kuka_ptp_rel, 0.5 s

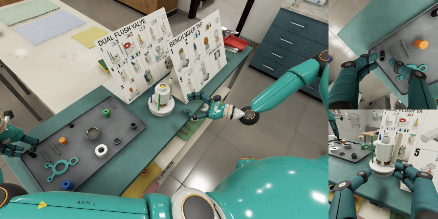R joints 118 55 -115 133 155 53 24, 477 50 88, 62 75 -24, 79 -60 15, 50, tips 0 -34 146, 12 33 147, -12 33 146. L joints 102 102 -95 61 -67 81 -115, 437 667 63, 0 -1 -100, -7 -100 1, 23, tips 0 21 145, 12 -20 146, -12 -20 146. Torso joints 408. Base. Camera 74 313 666, 56 -22 -80, -28 -96 6

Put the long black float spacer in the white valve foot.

R: GRIP(51.0)
L: PTP_REL {A1 -1.39, A2 -0.37, A3 -1.32, A4 0.48, A5 1.27, A6 -2.57, A7 -0.19}
L: GRIP(22.7)
L: SET_thumb({thumb_x 0.0, thumb_y 5.1, thumb_z 1.9})
L: SET_index({index_x 0.0, index_y -4.8, index_z 1.9})
L: SET_middle({middle_x 0.0, middle_y -4.7, middle_z 1.9})
